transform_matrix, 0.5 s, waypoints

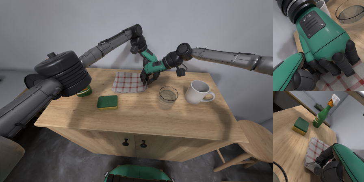R 539 -12 112, 1 18 -98, 6 98 18, 0, tips 14 45 122, 22 57 126, 4 59 127, -12 49 120, -28 52 110. L 626 -11 112, 0 14 -99, 2 99 14, 0, tips 13 -56 117, 24 -57 126, 3 -58 126, -13 -51 121, -27 -53 110. Base. Head 5 40. Camera 155 7 495, 65 7 -76, 8 -100 -1
right matrix: -0.998 0.059 0.010 0.539 0.060 0.983 0.176 -0.012 0.001 0.176 -0.984 0.112; gripper: 0.000; thumb: 0.014 0.045 0.122; index: 0.022 0.057 0.126; middle: 0.004 0.059 0.127; ring: -0.012 0.049 0.120; little: -0.028 0.052 0.110
left matrix: -1.000 0.023 0.001 0.626 0.023 0.990 0.141 -0.011 0.002 0.141 -0.990 0.112; gripper: 0.000; thumb: 0.013 -0.056 0.117; index: 0.024 -0.057 0.126; middle: 0.003 -0.058 0.126; ring: -0.013 -0.051 0.121; little: -0.027 -0.053 0.110
base: 0.000 0.000 0.000
head: 0.086 0.699

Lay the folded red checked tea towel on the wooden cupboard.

right matrix: -0.999 0.051 0.010 0.537 0.052 0.985 0.166 -0.021 -0.001 0.166 -0.986 0.102; thumb: 0.021 0.079 0.101; index: 0.020 0.033 0.114; middle: 0.005 0.045 0.119; ring: -0.012 0.047 0.119; little: -0.028 0.053 0.110
left matrix: -1.000 0.030 0.009 0.627 0.031 0.991 0.131 -0.020 -0.005 0.131 -0.991 0.104; thumb: 0.020 -0.078 0.102; index: 0.019 -0.035 0.114; middle: 0.005 -0.044 0.119; little: -0.027 -0.054 0.110
head: 0.084 0.698
